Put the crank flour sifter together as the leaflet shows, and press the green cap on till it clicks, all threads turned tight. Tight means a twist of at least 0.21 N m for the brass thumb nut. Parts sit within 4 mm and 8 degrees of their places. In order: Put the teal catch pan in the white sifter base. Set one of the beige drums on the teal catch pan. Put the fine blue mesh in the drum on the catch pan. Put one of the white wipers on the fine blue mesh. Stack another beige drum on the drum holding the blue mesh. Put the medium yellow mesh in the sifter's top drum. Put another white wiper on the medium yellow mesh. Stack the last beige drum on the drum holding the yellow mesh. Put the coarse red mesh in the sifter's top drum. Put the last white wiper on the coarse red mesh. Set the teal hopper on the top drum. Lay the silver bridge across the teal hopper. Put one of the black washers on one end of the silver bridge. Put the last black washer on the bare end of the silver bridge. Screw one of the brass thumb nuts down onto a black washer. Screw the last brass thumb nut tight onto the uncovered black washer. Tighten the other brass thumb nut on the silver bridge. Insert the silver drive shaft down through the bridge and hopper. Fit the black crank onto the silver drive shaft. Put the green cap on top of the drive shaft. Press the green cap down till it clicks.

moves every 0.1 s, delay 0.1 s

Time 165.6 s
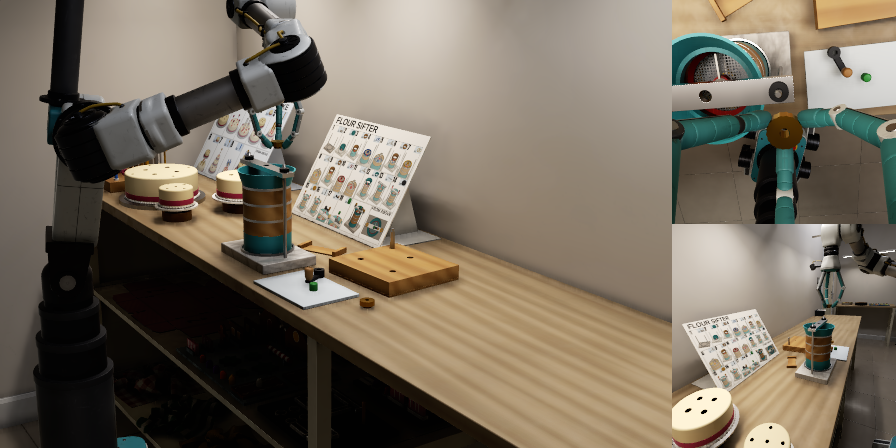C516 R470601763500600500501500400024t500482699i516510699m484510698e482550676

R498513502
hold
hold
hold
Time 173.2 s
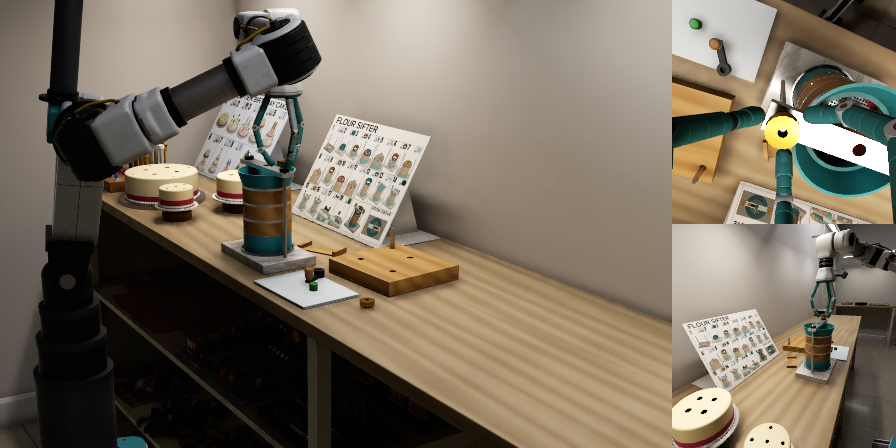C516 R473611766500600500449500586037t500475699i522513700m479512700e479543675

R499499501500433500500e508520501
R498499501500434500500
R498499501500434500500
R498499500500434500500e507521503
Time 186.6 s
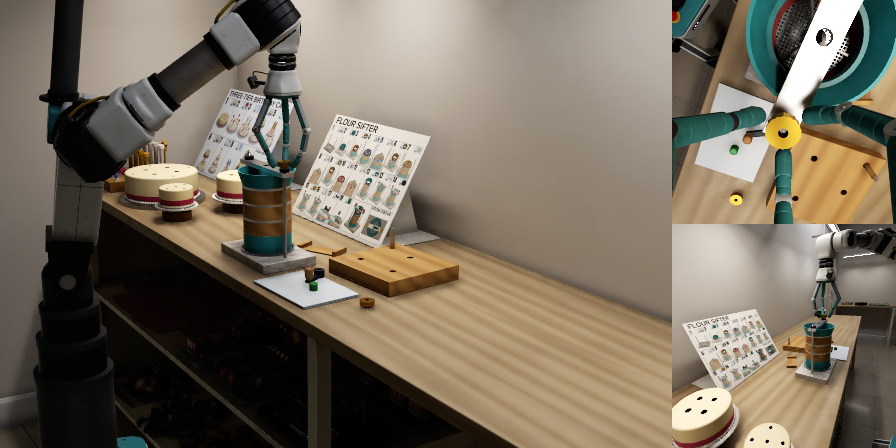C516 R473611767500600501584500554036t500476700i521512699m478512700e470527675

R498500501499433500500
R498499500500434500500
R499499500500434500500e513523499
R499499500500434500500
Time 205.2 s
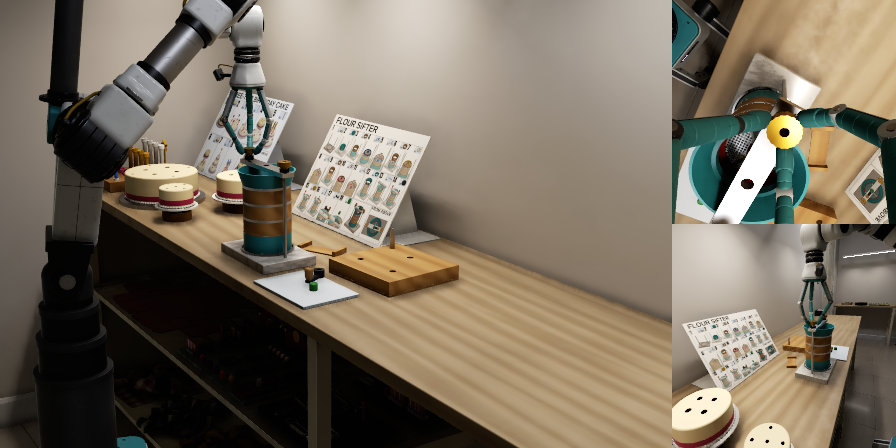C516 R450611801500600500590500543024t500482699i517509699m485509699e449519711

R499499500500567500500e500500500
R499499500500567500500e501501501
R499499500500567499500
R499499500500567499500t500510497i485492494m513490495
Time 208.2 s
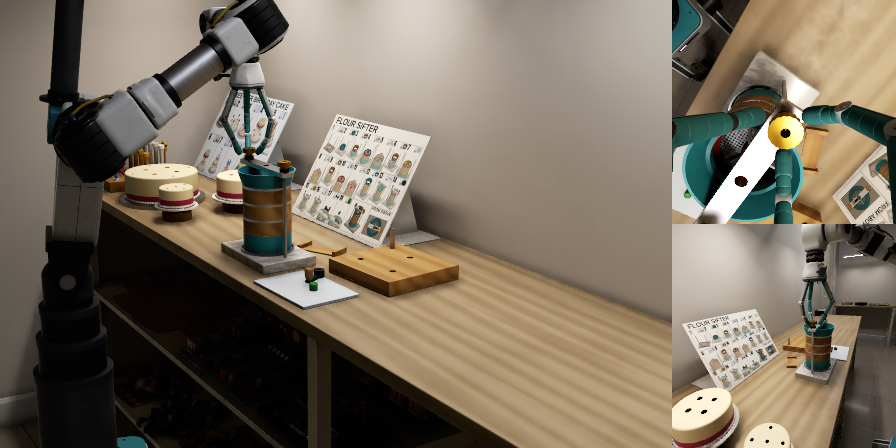C516 R450611801500600501573500568036t500476699i521512699m479512700e463533710

R498500501500433499500e515526503
R498500500500432500500
R499499500500432500500e511522503
R499499500499432500500
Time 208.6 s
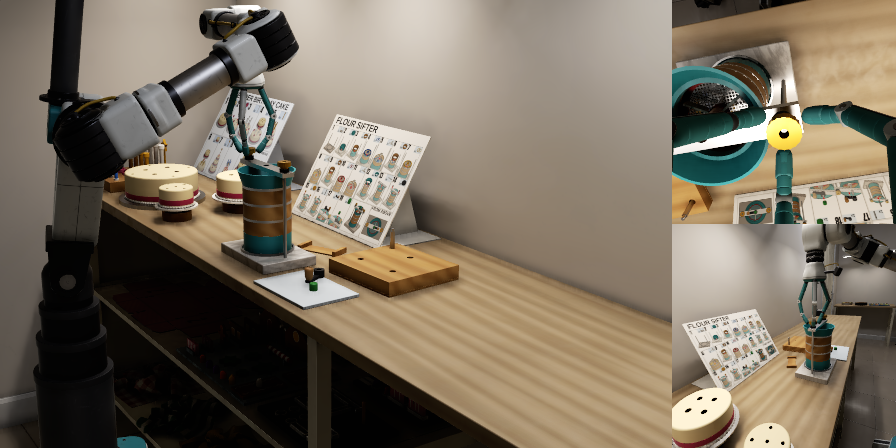C516 R450611801500600501503499600036t500476699i521512699m479512700e468541711

R499499501500433499500
R498500501500433499500e507519504
R498500500500433499500
R498499500499432499500
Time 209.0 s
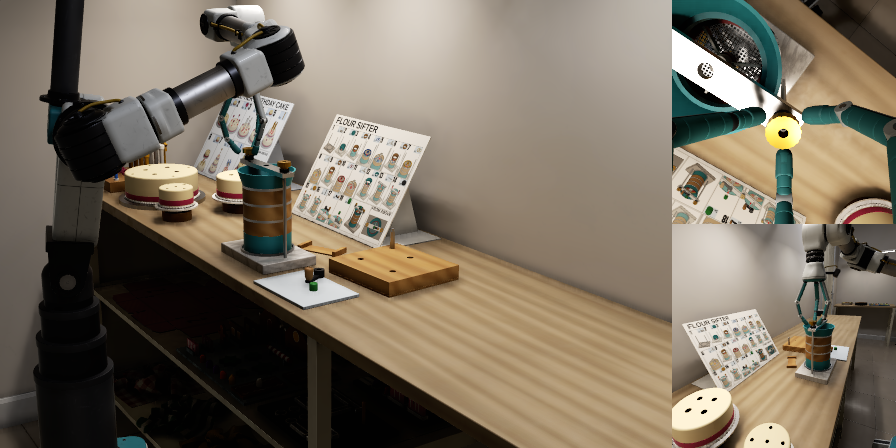C516 R450611801500600501431499573036t500476699i521512699m479512700e471548712

R498499500499432500500e506520504
R499499501499432500500
R499500501500433500500e502508502
R498500501500433499500e501503500
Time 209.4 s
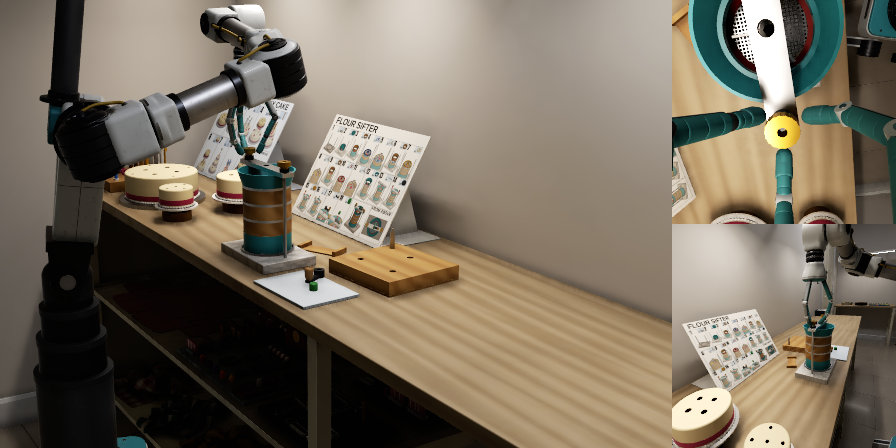C516 R450611801500600500400500501036t500476699i521512699m479512700e473554713

R498499500500433499500e501503500
R498499500500432499500e500500500
R499499500500432500500e500500500
R499499501500432500500t500501500i498499500m503498500
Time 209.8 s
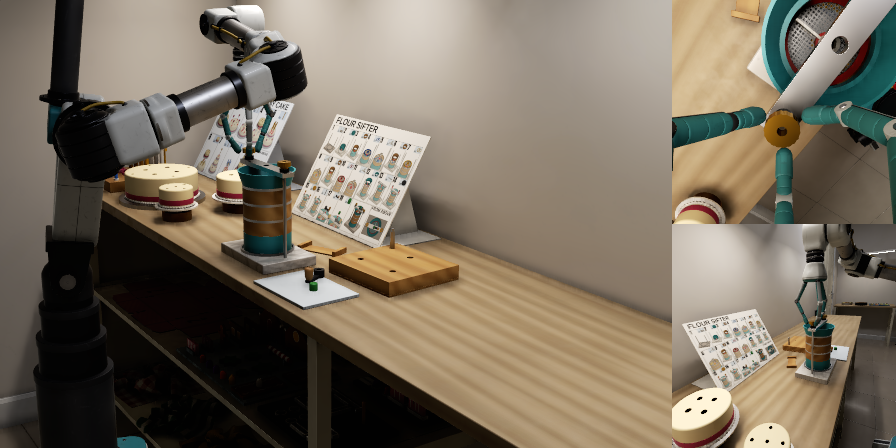C516 R450611801500600500429500430036t500476699i521512699m479512700e473555714

R498499500500433500500t500504500i496498500m504497500e503511502
R499500501500437500500m504497500
R500500500500456499500t500504500i496498500m504498500
R499499501500482500500t500499500i500499500m501500500
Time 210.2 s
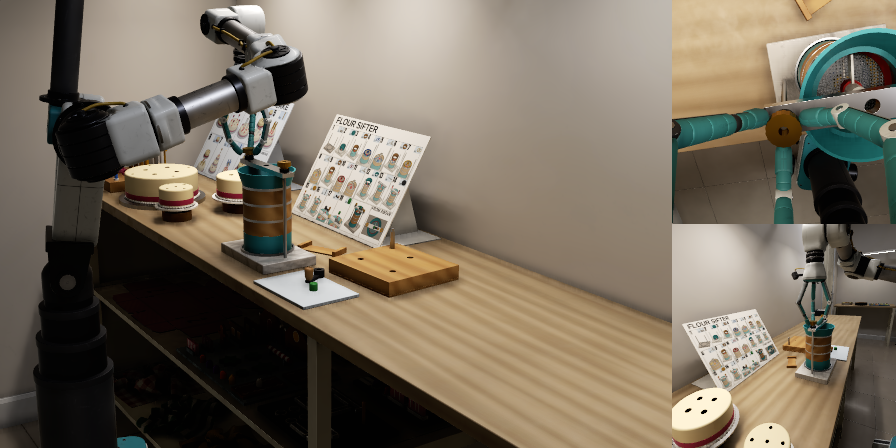C516 R451611801500600500497500400028t500479699i518511699m483510700e473558714

R497499500500516500500t500503499i495497498m507497498e499495499
R498499500500543500500t500508498i489493496m512493496
R499499500500560500500i489494496m510494496e496482496
R499499500500566500500
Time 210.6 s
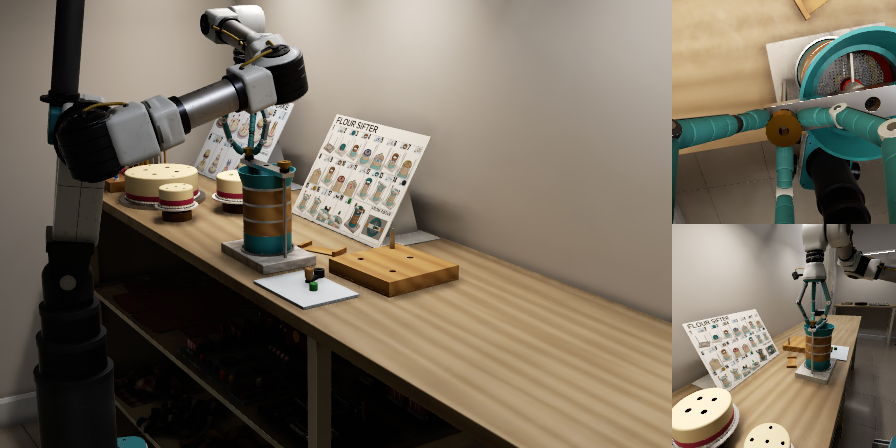C516 R450611801500600501478500402025t500480699i517509699m486509699e473557714

R499499500500567500500i489496497m508494497
R499499500500568500500e495483497
R499498500500568500500t500507498
R499498500500568500500e493480496
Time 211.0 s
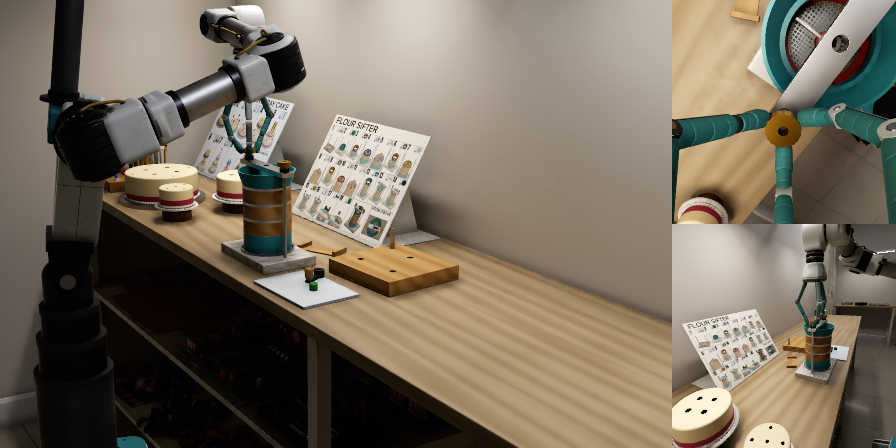C516 R450611801500600500415500447025t500480699i517509699m485509699e472551713

R499499500500568500500t500508498m510494496
R499499499500568500500t500509497i488495496m512493495e492480496
R499498499500568500500t500510497i487494496m514492495
R499498499500568500500t500511496i487493495m515492494e489477496
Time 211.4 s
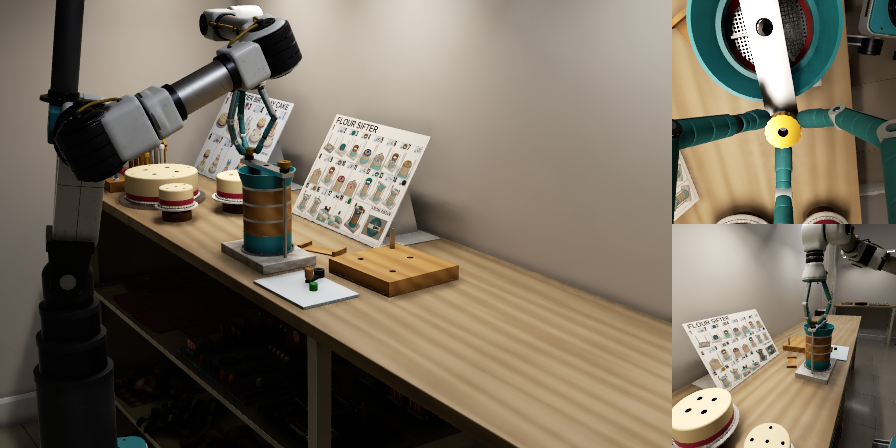C516 R450611801500600500403500523024t500481699i516509699m484509699e469545712

R499499499500568500500t500510497
R498498499501568500500e487477497
R498498499501568500500m515491494e486477498
R498498499501568501500
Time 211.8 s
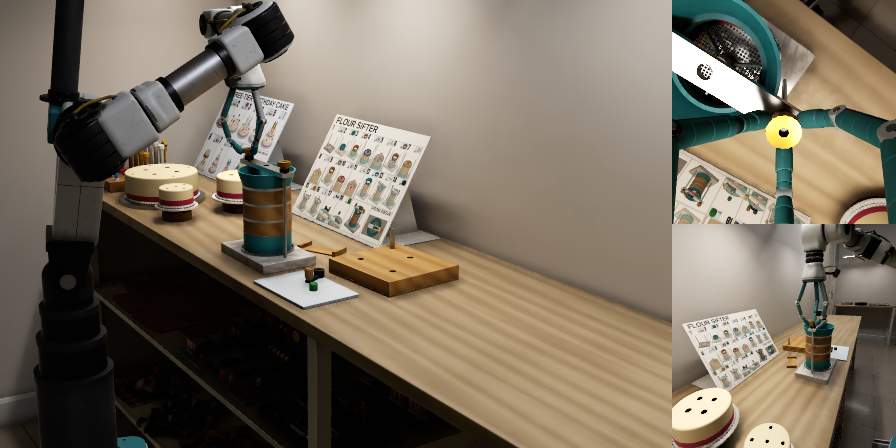C516 R451611801501600500449500586024t500481698i516510699m484509699e465537711

R498498499500568501500e482476500
R498498499500568501500
R498498500500568500500e478476502
R498498500500567500500
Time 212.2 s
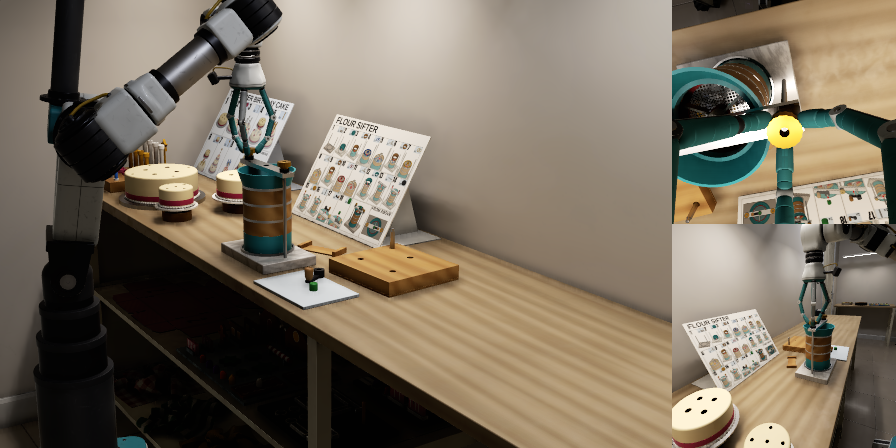C516 R451611801500600500526500597024t500482698i516510699m485510699e459528710

R498498500500567500500e474476504
R498498500501568500500
R498498500501568500500e483486503
R498498500501568500500t500507498i488494496m512491495e495496501
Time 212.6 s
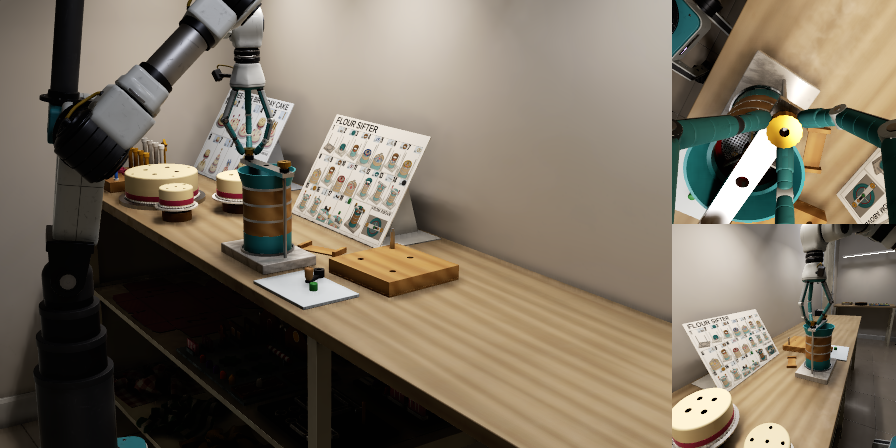C516 R451611801500600500587500549024t500482698i516510699m485510699e451520711

R499498500500568500500t500505499i489495497m511492496e501502501
R498498500500568500500t500507498i488494496m512491495e500501501
R498498500500568500500t500506499i490496497m510493497e499500501
R498498500500568500500
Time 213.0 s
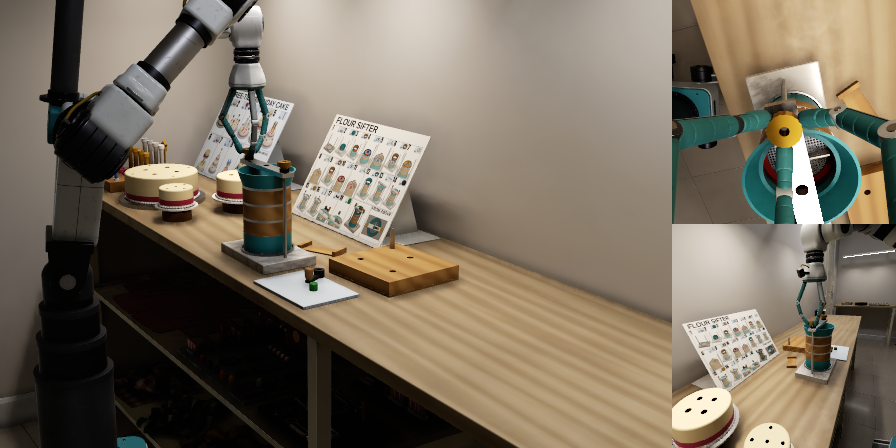C516 R450611801500600500596500472024t500481698i517510699m485509699e449519711

R499498500500568500500
R499498501500564500500t500506498e474484507
R499498501501545500500
R499498500501524500500
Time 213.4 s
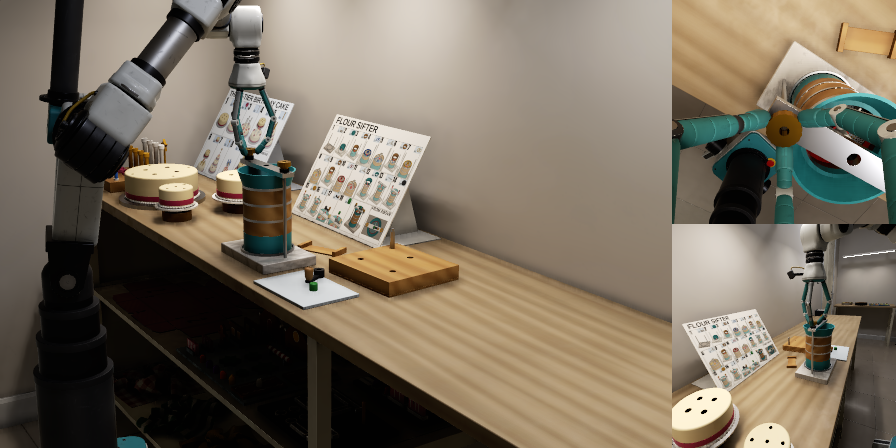C516 R450611801500600500550500413025t500481699i517510699m485509699e444515713

R499498500
hold
hold
hold
hold
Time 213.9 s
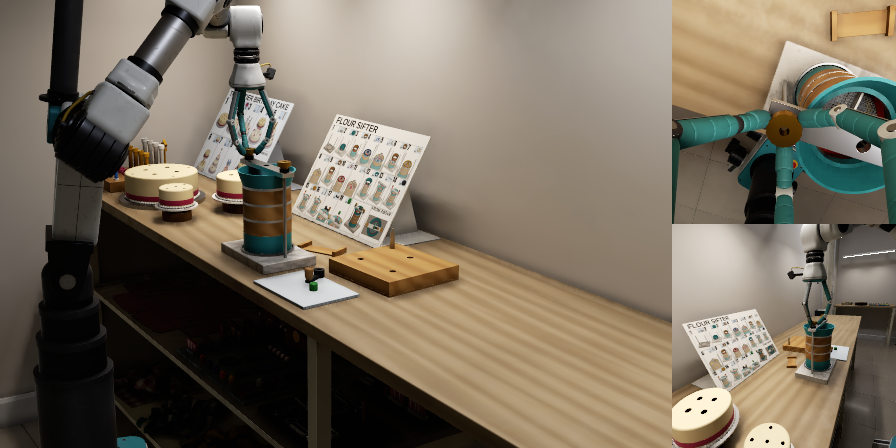C516 R450611801500600501538501408025t500481699i517510699m485509699e441513713

hold
R499497500
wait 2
R500498501499500499500t500503499i495498498m505497498
R500498501499497499500t500501500i500500501m501500500
R500498501499478499500t500499500i501501500m499500500
R499499501499457500500t500498500i502501500m499500500e522515497
R499500500499441500500t500497500i502501499m499501499
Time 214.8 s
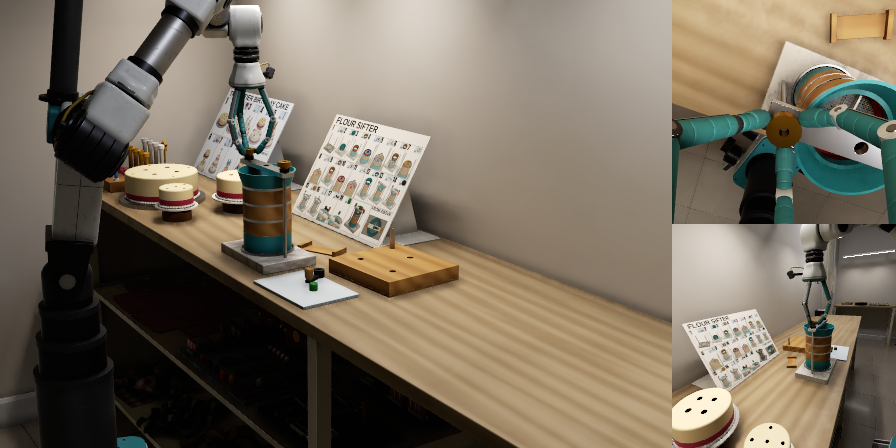C516 R450611801501600500544500410027t500480699i517511700m482510700e442514713

R499500500499435500500t500497500i503501500e531523495
R499499500500433500500t500499500m499502500
R498499500500432500500m499501500e528525496
R499500500500432500500
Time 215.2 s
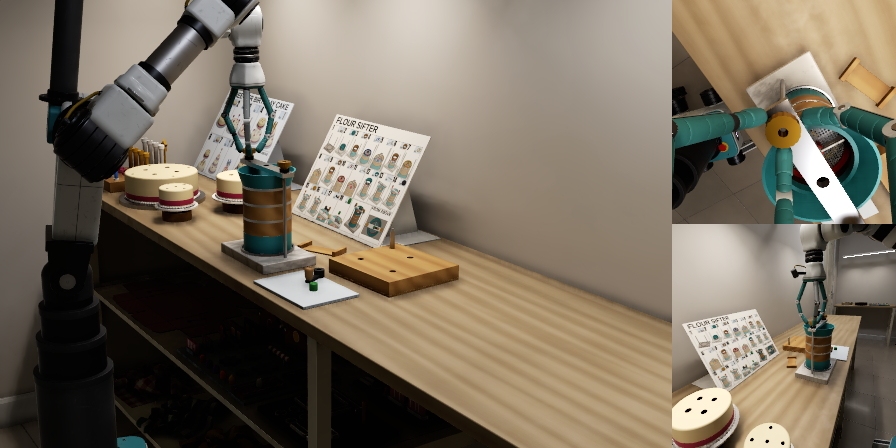C516 R451611801501600500592499462033t500477699i520512699m481511699e452521712

R499500500499432500500t500499500m498501500e523525498
R499499500499432500500i501500500m498501500
R498499500499432500500e519525502
R498500500499432500500t500499501
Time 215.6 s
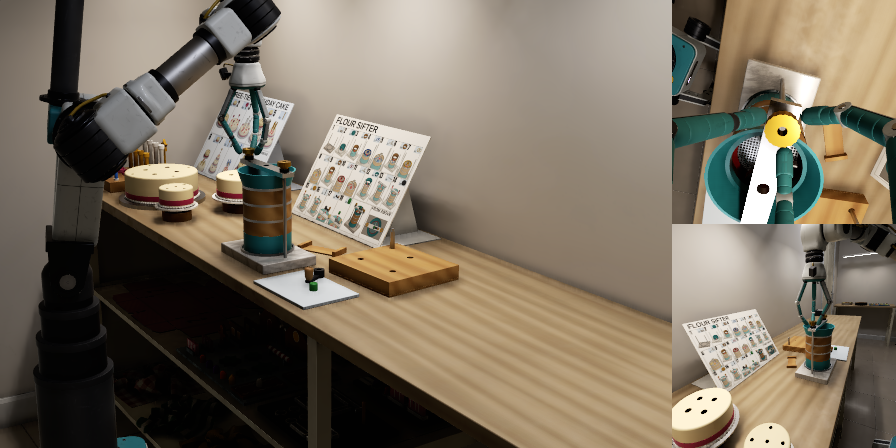C516 R451611801501600500592499540035t500476699i520512699m479512700e460529710

R498500500499433500500e516525502
R499499500499433500500
R498499500499433500500e512522503
R499499501499432500500
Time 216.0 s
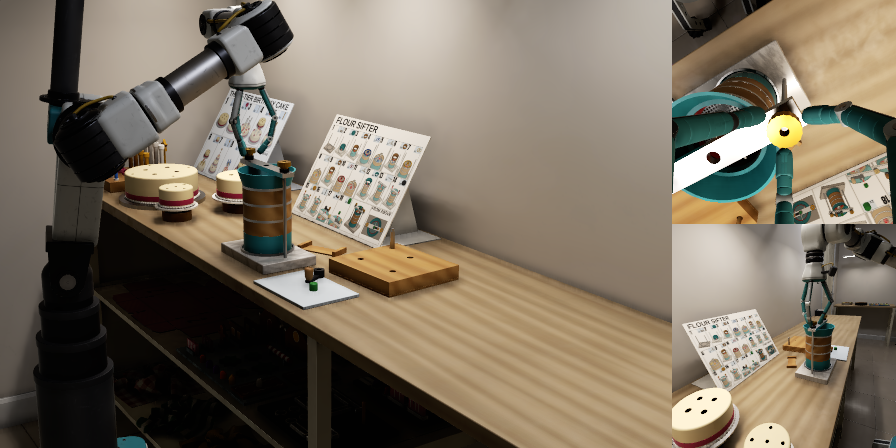C516 R451611801501600500536500593036t500475700i521512699m479513700e466538711

R499499501499432500500
R499499501499432500500e510524504
R499500500499432500500
R498500500499432500500e507520504
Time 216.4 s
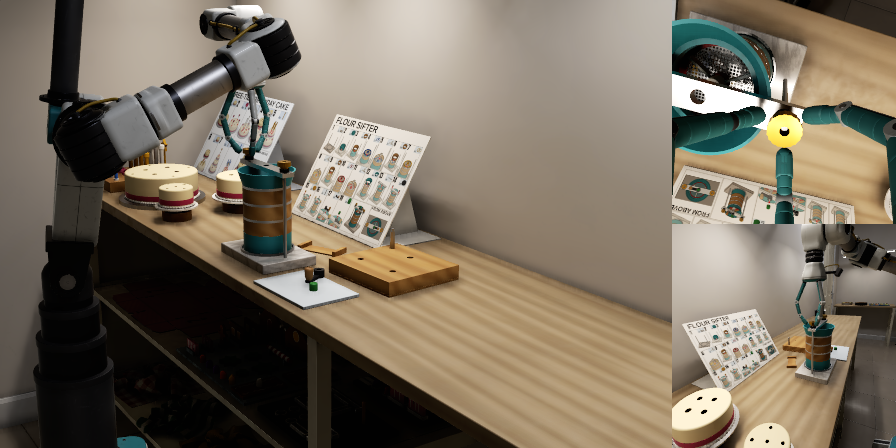C516 R451611801501600500458500591036t500475700i521512699m479513700e470546712

R498499501499432500500
R498499501499432500500e505516504
R498499500500432500500
R499500500500432500500e503509501
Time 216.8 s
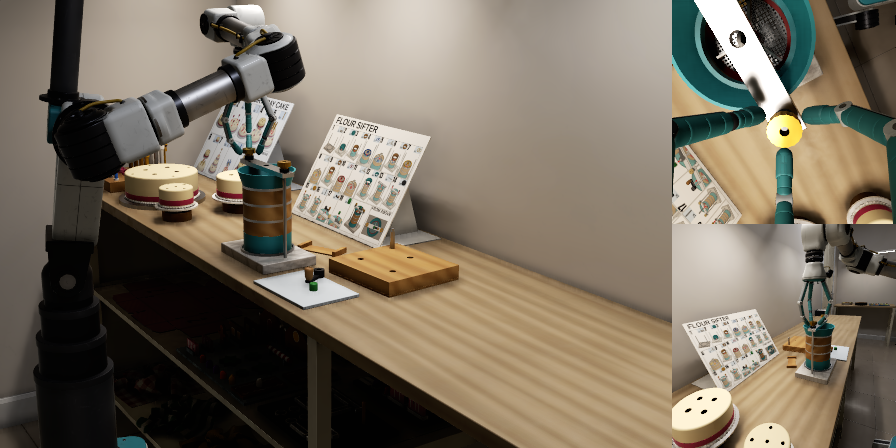C516 R451611801501600500406501534036t500475700i521512699m479513700e472552714

R499499500499432500500e501501499
R498499501499432500500
R498499501499432500500e500500500
R499500501500433500500e501501499
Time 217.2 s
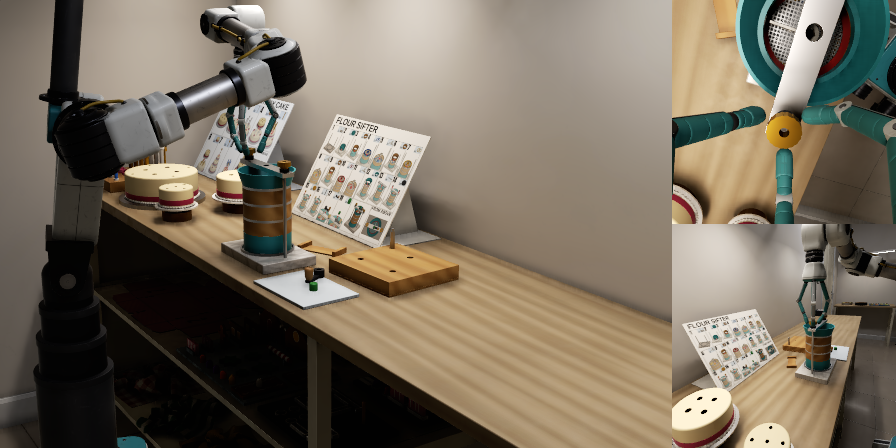C516 R451611801501600500410500456036t500475700i521512699m479513700e472554714

R500499500500433500500t500504500i498499500m502498500
R498499500500432500500t500506500i496498500m504497500e503510501
R498499500499436500500t500506500i496498500m504497500
R499499501500456500500i496498500m504498500
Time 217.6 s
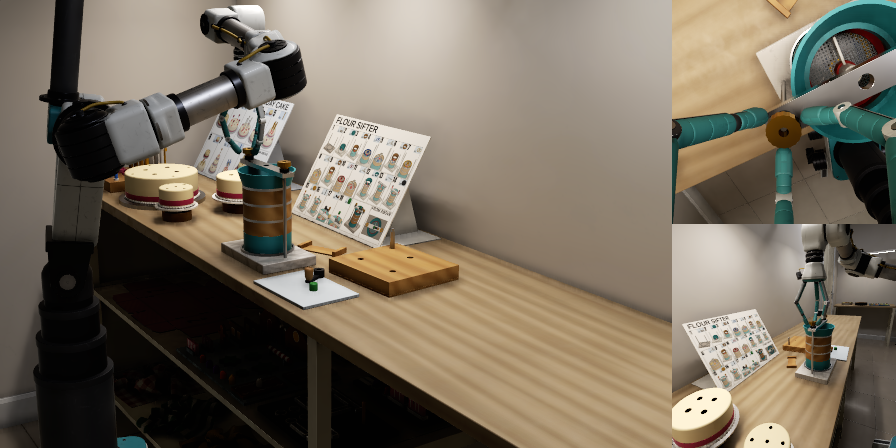C516 R451611801500600500468500405031t500479700i519511699m481511700e473556714

R498499500500482500500t500504498i496498498m504498498
R498499500500516500500t500508497i492494497m510495497
R499499500500543500500t500511496i488491495m513494495e498489497
R499499500500560500500i488492496
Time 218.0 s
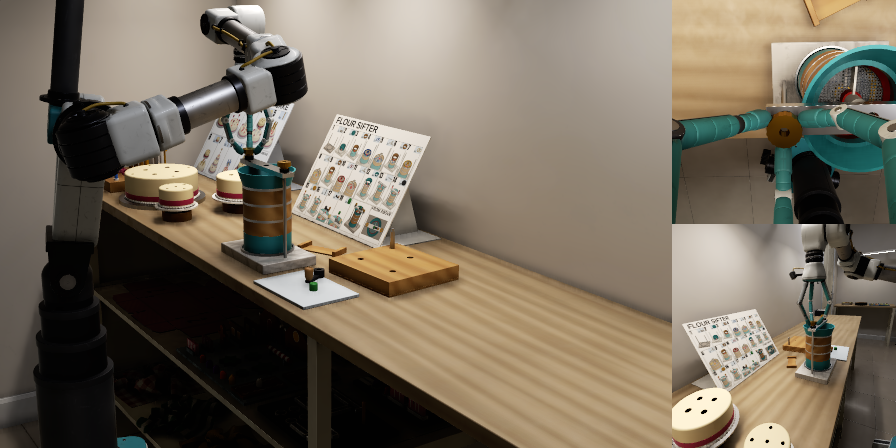C516 R451611801500600500499500400025t500481699i517510699m483509699e473558715

R499499500500566499500i486494496m511492496
R499499500500567499500t500511497
R499499500500568499500i485494495m511491496e494481496
R499498500501568500500
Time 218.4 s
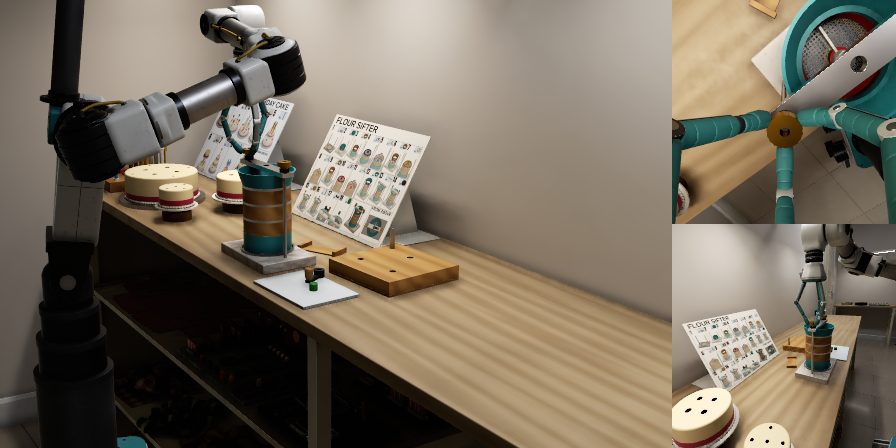C516 R451611801501600499433500426024t500482699i517509699m485510699e472553714

R499498500501568500500m512491495e493479496
R499499500501568500500
R499499500501568500500e491479498
R499498500500568500500
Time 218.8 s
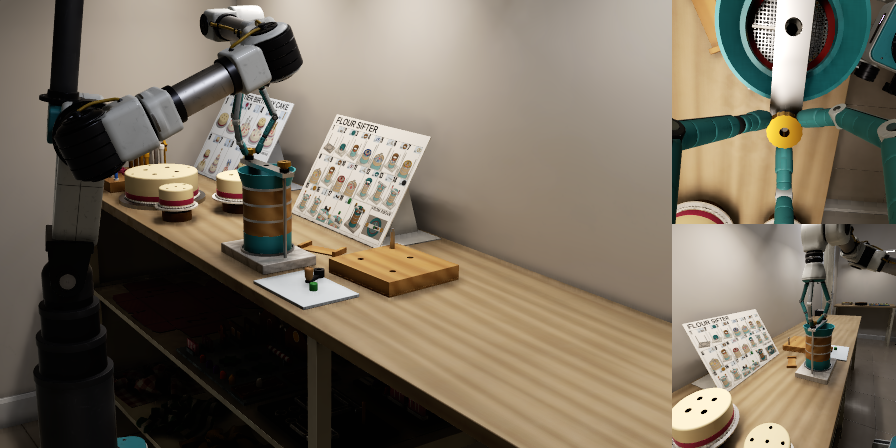C516 R451611801500600500400500496024t500482699i517509699m484509699e470546712

R499498500500568500500e489478497
R499499500500568500500
R498498500501568499500e486476498
R498498500501568499500
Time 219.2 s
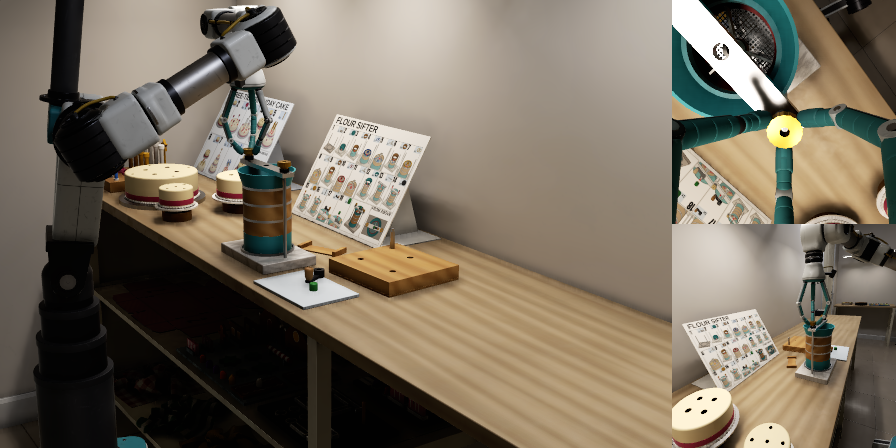C516 R451611801500600499427500569024t500482699i517509699m484509699e466538711

R499498500501568499500e483476500
R499498501501568500500e482477500
R499498501501567500500
R499498501501567500500e479477502
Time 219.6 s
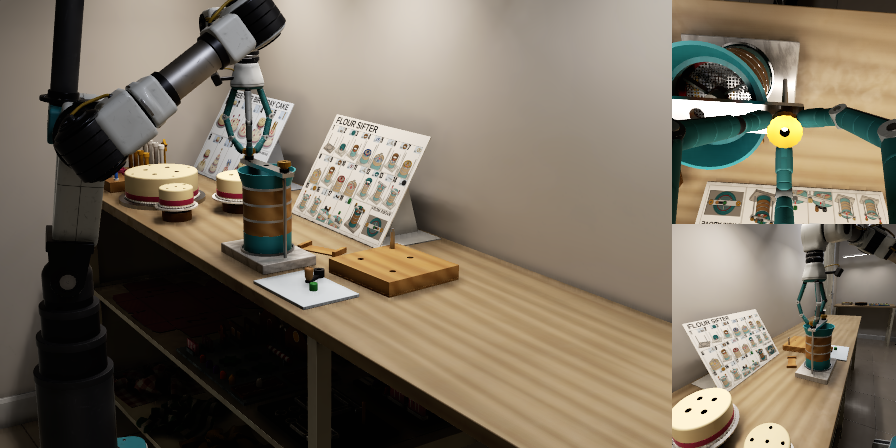C516 R451611801501600500498500600024t500482699i517509699m484509699e460530711

R499498501500568500500
R499498501500568500500e474477505
R499498501501568500500e483485503
R499498500501568499500e487489502
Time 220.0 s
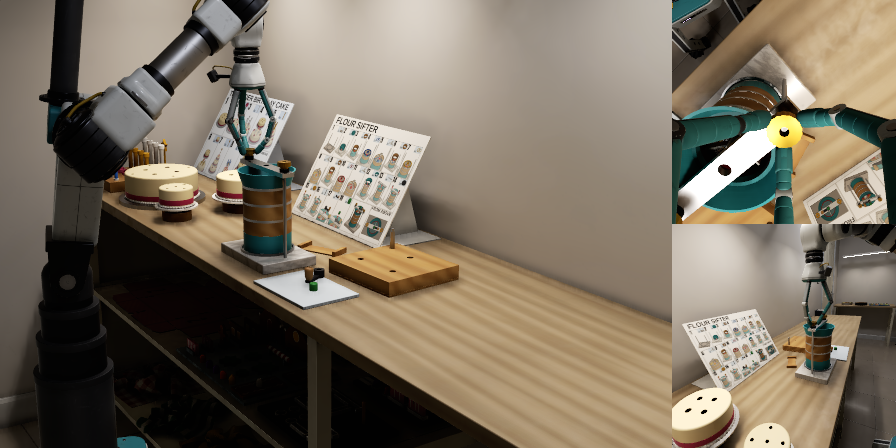C516 R450611801500600499570500571024t500482699i516509699m484509699e453522711

R500498500501568499500e496497501
R500498500500568500500e499500501
R500498500500568500500e501501501
R500498500501568500500e496497502
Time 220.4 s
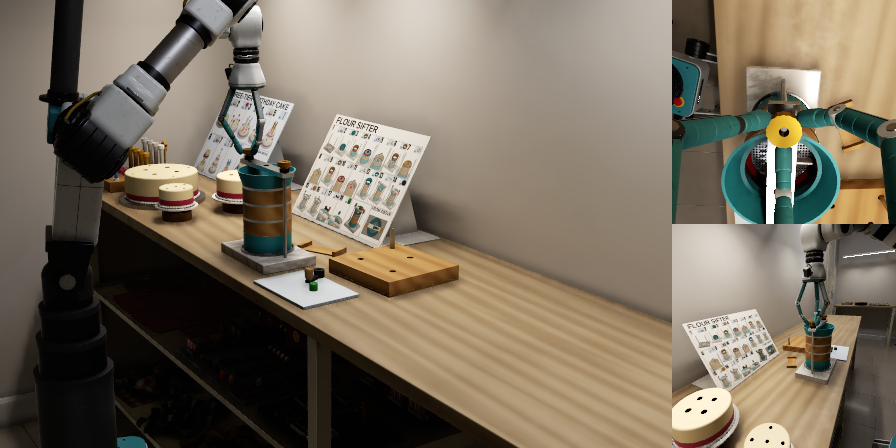C516 R450611801500600500600500500024t500482699i516509699m484509699e449519712

R499498500501568499500
R499498500501568499500
R499498500500564499500e472484508
R500498500500545500500
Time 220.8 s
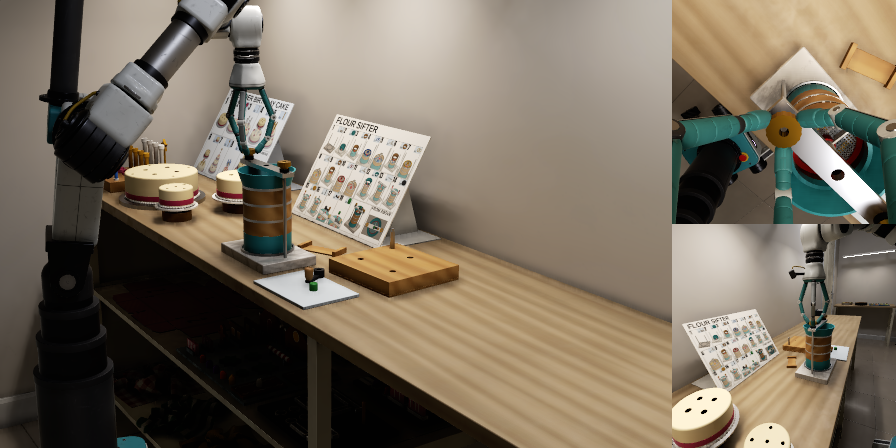C516 R450611801500600500570500428024t500482699i516509699m484509699e446516712

R500498500500524500500
R500498500
hold
hold
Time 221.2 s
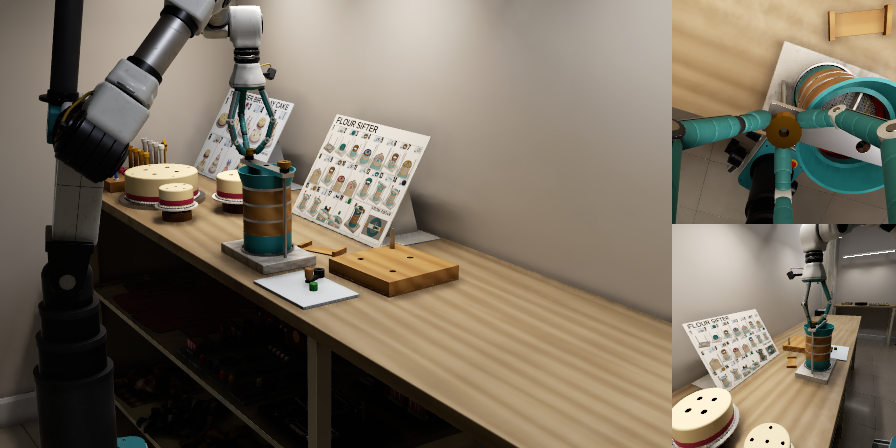C516 R451611801500600500536500407024t500482699i515510699m483509699e440513714

R499499500t500509497i490494496m511494496
R499499499500496500500t500503499i497498499m504498499
R499500499500478500500t500499500i501500500m499500500
R499500499500456500500t500499500i501501500m499500500e522513495
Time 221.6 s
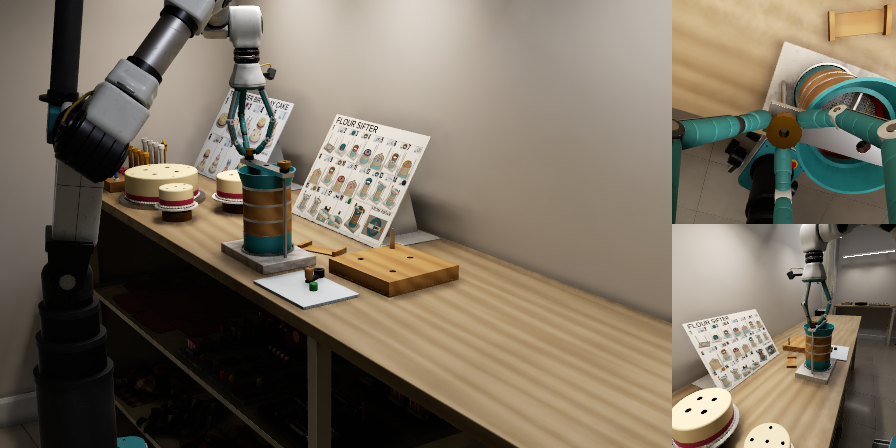C516 R451611801500600500538500408026t500481699i516510699m482509699e440513714

R499500499500440500500t500498500i501501500m499501500
R498499500500434500500t500498500i502501500m499502500
R498499500499433500500t500497500i503501500m498502500e530524496
R499499500499432500500t500497500
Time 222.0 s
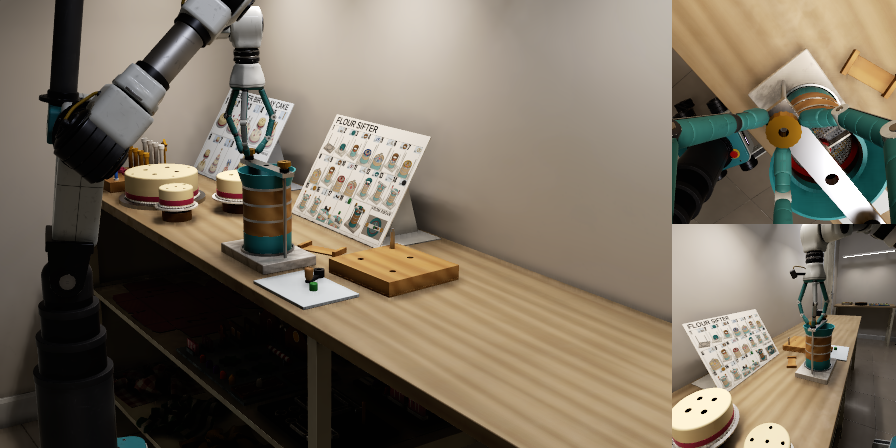C516 R450611801500600500587500451031t500478699i518512699m480510699e449519712

R498499500499432500500i502501500m499501500e525524498
R498500500500432500500t500499500i502500500m499501500
R499499500500432500500e522525499
R499500500500432500500
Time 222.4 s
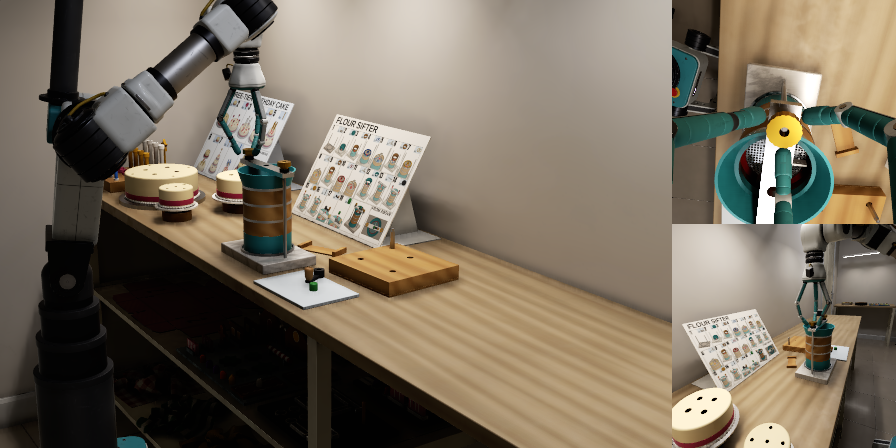C516 R450611801500600500596500529036t500476699i521512699m479512699e458527711

R499499500499432500500m500501500e518526501
R498500500499432500500
R498499501499432500500e514524503
R498499501500432500500
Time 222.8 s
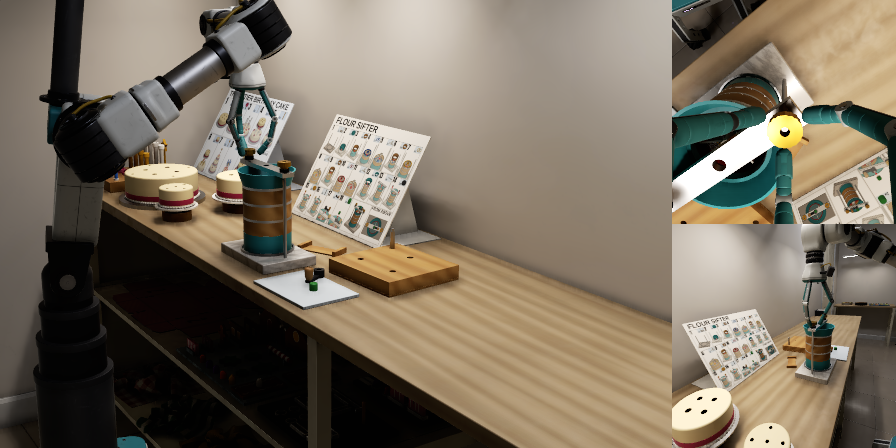C516 R451611801500600500546500589036t500476699i521512699m478512699e464535711

R499499501500432500500
R499500500500432500500e511522503
R499500500499432500500
R498499500499432499500
